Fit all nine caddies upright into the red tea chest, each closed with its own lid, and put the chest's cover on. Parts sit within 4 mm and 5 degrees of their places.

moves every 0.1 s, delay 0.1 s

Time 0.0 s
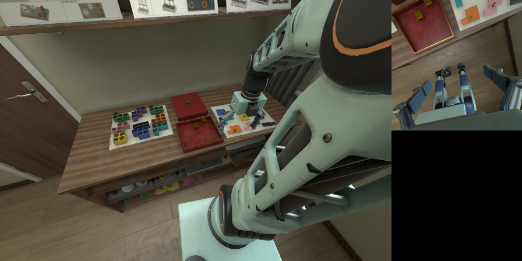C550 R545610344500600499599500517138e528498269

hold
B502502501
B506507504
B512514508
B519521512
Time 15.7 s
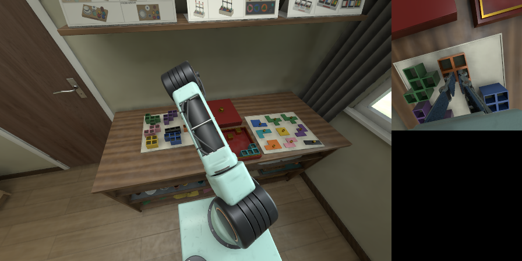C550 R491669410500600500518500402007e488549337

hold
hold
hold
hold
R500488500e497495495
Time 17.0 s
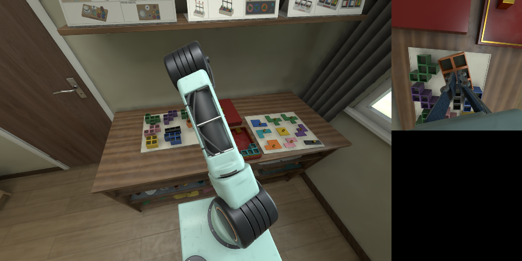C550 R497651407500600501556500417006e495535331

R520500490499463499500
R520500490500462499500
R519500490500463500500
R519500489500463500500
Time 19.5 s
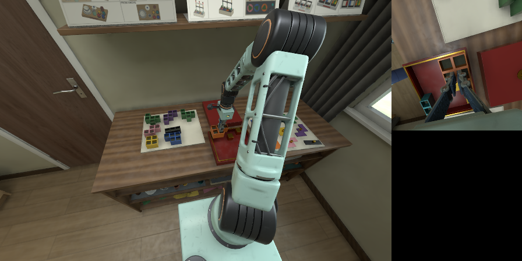C550 R538654385500600500483500599006e540520323

hold
R502507501
R504514502e499508509
R503514502
R500509501
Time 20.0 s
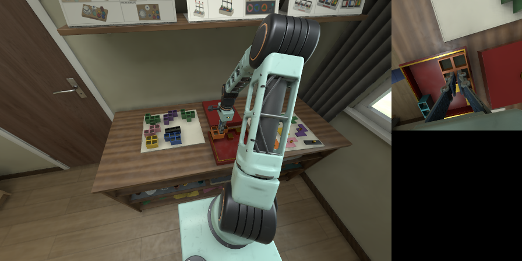C550 R539658385499600500483500599006e540522325

R500505500
R500504500
hold
hold
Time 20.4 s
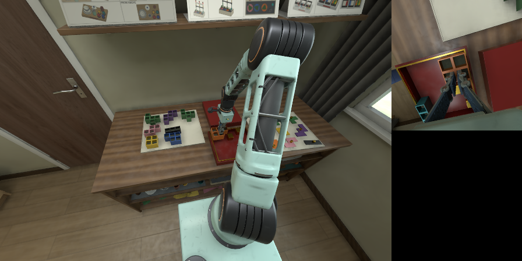C550 R539660385500600500483500599006e540524327

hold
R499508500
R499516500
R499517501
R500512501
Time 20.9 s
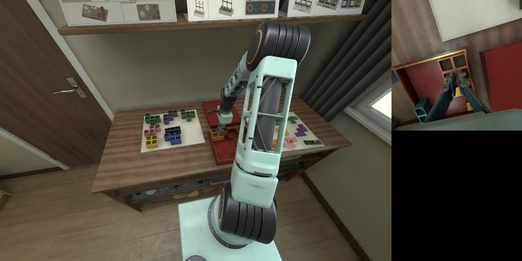C550 R539664386500600500483500599006e540526329

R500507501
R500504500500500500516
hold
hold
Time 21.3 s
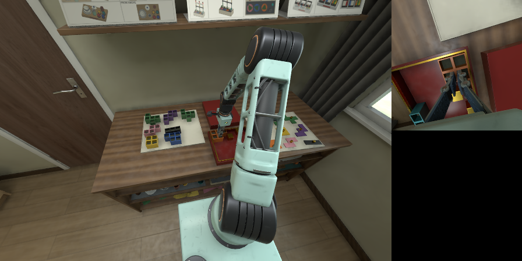C550 R539667386500600500483500599006e540528331

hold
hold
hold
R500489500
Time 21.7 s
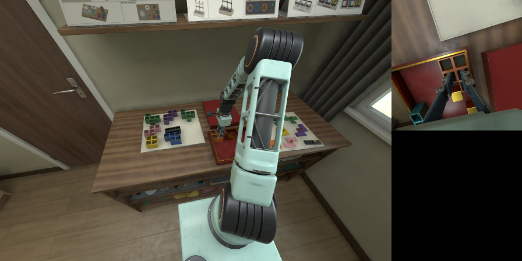C550 R539668386500600500483500599022e540528332

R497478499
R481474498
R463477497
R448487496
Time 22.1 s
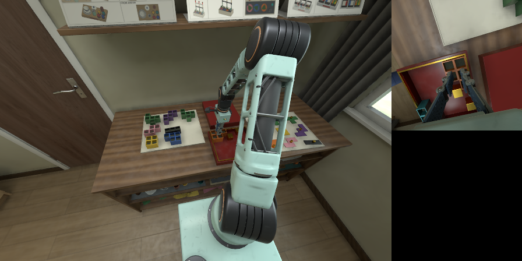C549 R533659385500600501483499599022e538524327

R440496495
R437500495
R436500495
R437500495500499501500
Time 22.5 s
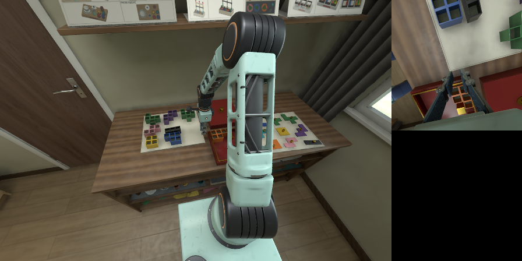C550 R507657383500600500483500599022e525521326

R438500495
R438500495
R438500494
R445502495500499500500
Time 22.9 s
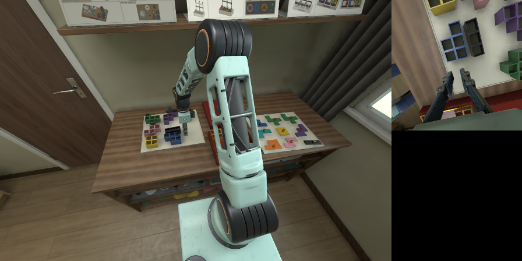C550 R480657382500600500482500598022e511524327

R456504496
R470507498
R483508499
hold
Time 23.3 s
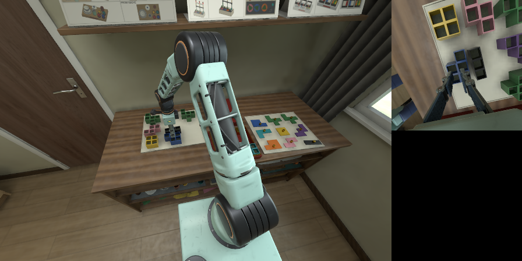C549 R463659380501600500482500598022e500528328

R499501500
hold
hold
hold
R500506502
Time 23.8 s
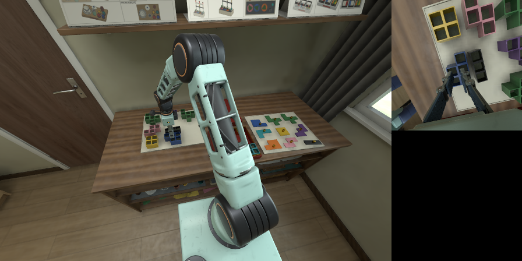C550 R462660380500600500482500598022e499529328

R499513503
R499515502499500500500
R500513501
R500512500
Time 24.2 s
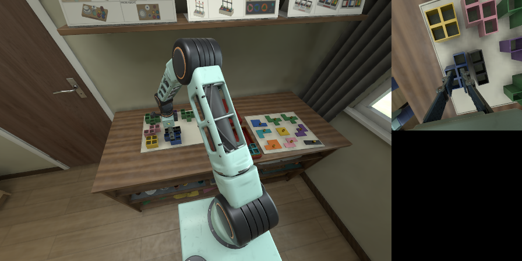C550 R462664381500600500482500598022e499532330

R500511500
R500507500
Re496501499
R500501501
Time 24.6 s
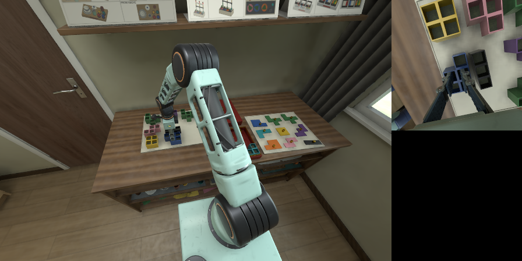C550 R462668381500600499482501598022e498535332

hold
hold
R500500500500500500478
hold
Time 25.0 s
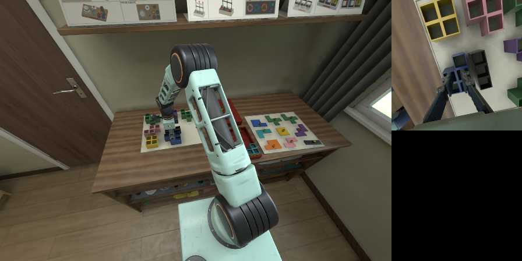C550 R462669381500600500481500598022e497535332

hold
hold
hold
hold
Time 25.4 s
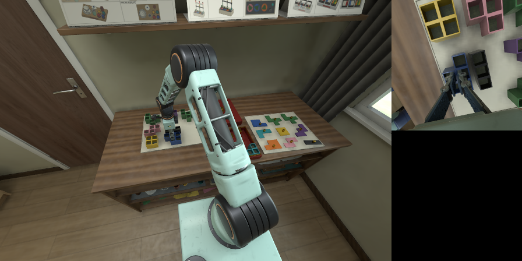C550 R462669381500600500481500598006e497535332

hold
hold
R500488499
R501476499
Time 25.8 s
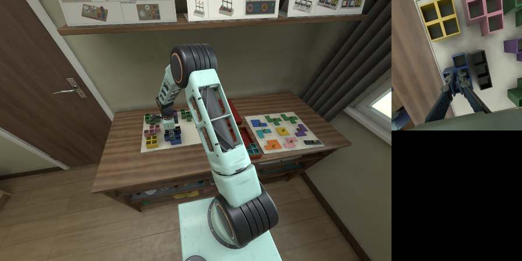C550 R462668381500600499481501598006e497535332

R502463499500502500500
R506460498500506500500
R517470494500518500500
R528485490499530500500
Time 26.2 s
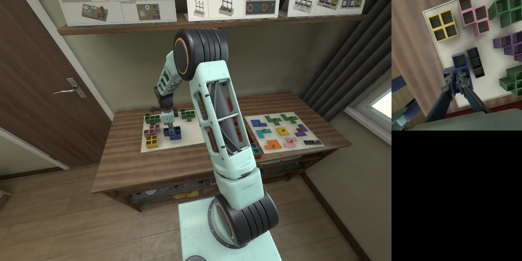C550 R464653380500600500489500599006e500526326

R534495488499536500500
R534499488500537500500
R534500488500538500500
R534500488499537500500
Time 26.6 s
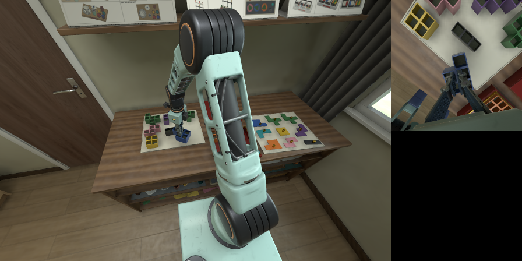C550 R478651375499600500542500591006e504519319

R535500488499537500500
R535500488499537499500
R535500488499537499500
R534500488500537500500
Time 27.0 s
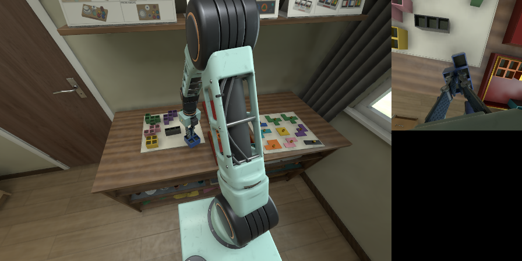C549 R494651369500600500585500553006e507515314

R535500488500538500500
R535499487499537500500
R534499488499536500500
R534500488499537499500
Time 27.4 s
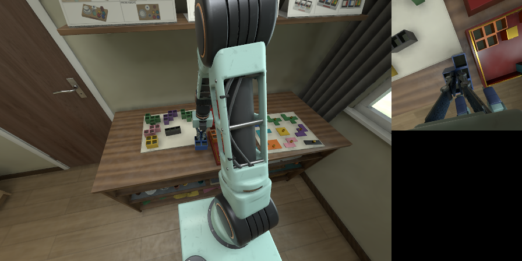C550 R509651364499600500600501498006e510511310

R534500488499537499500
R534500488500537500500
R535500488500537500500
R536500487500538499500e502499498
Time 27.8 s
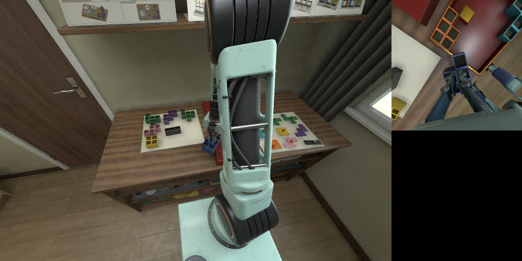C550 R524651358499600500583501444006e513510308

R535500488499537499500e501499500
R533500488500536500500e503500501
R530502489500532500500
R525504491500527500500
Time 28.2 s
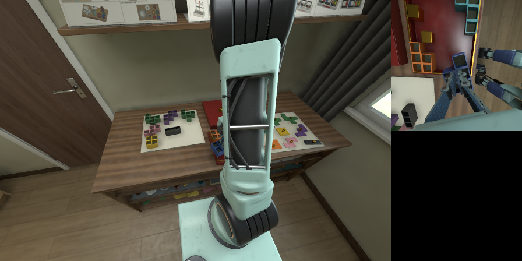C550 R539651353499600500541501409006e515509307

R517507494499518499500
R510508497499510499500
R505505499500505499500
hold
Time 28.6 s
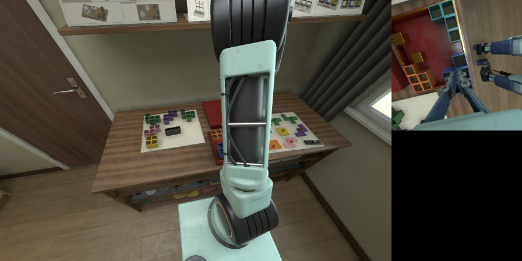C550 R545654350500600500517500402006e516511310

hold
hold
hold
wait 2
R499507500
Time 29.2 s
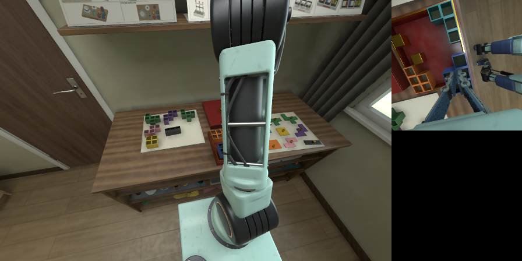C550 R545654350500600500517500401006e516511311

R498514500
R499513500
R500508500
R500505500
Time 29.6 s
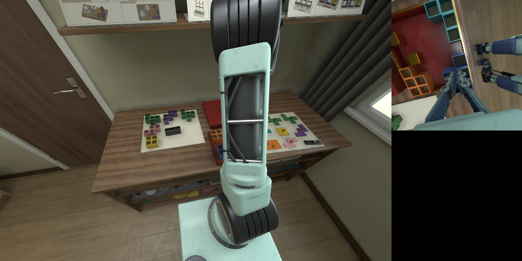C550 R545659350501600500517500401006e516513314

R500504501
R500502500
hold
hold
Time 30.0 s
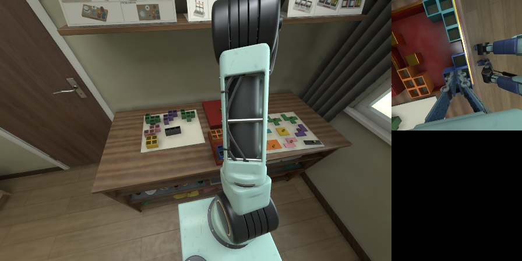C550 R545660350500600500517500401006e517514316

R500500500
R500502500
R499508500
R499515499
R500515499
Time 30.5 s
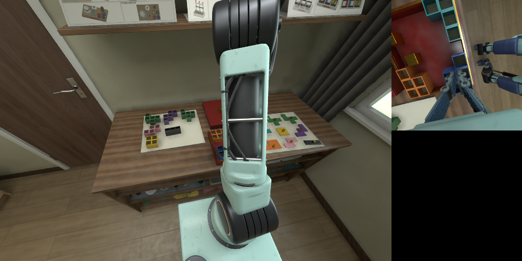C549 R545662350500600500517500401006e517515317

R499512498
R499507499
R500504500500500500516
hold
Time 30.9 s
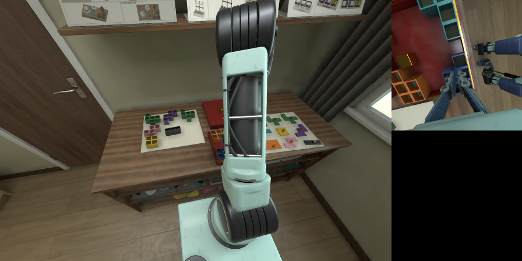C550 R544667350500600500517500401006e519518321

hold
hold
hold
hold
R500489500
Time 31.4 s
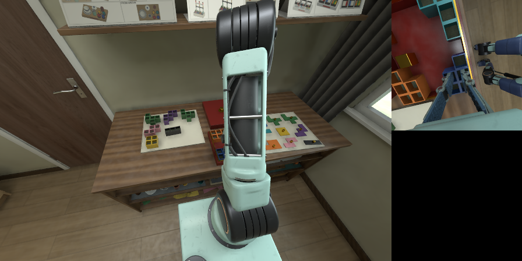C550 R544668350500600500517500401022e520518322

R496478501500499500500
R480474504500493501500
R463477508500486500500
R449487512500480500500
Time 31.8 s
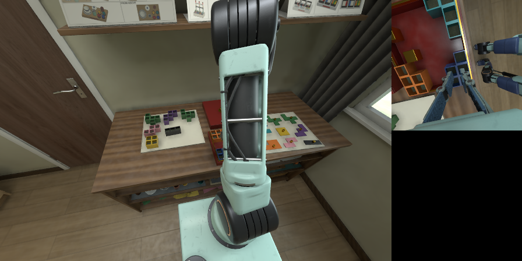C549 R541660351500600500521500402022e516514315

R441496514500477500500
R438500515500476500500
R437500515500476500500
R438500514500476500500
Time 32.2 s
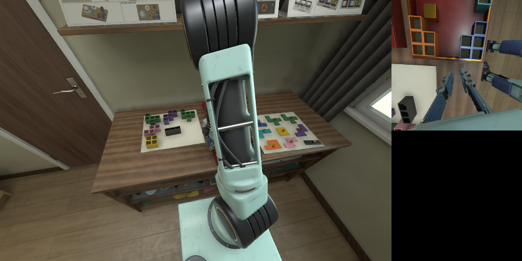C550 R516657357500600500552500415022e504513310

R437500515500475501500
R437500515500476501500
R438499515500476501500
R437499514500475501500
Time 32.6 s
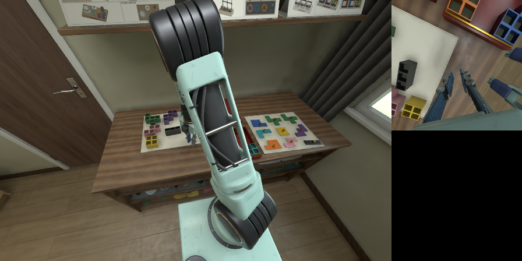C550 R490657364501600500579499439022e494517310

R438500514501476501500
R439500515501476501500
R438499515500476501500
R438500515500476501500
